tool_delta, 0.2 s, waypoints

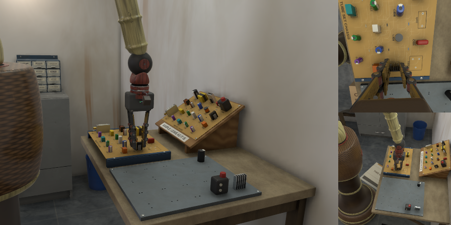R -95 361 1058, 0 100 0, 91 1 42, 25. Camera 412, 1 23 97, 100 -4 0

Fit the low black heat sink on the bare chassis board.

R501500504499500500490
